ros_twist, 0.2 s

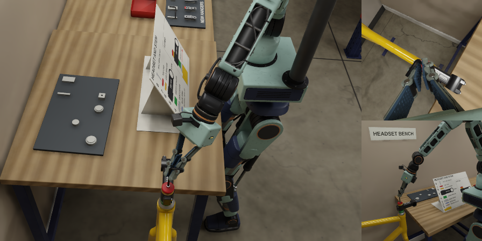R 345 502 238, 38 34 -86, 65 -76 -1, 4. Base. Camera 427 1128 1167, -9 -65 -75, -100 5 8

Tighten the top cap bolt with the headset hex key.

twist: {linear: {x: -0.003, y: 0.003, z: 0.000}, angular: {x: -0.01, y: 0.02, z: -0.68}}
gripper: {position: 0.000}
cmd_vel: {linear: {x: 0.000, y: 0.000}, angular: {z: 0.00}}
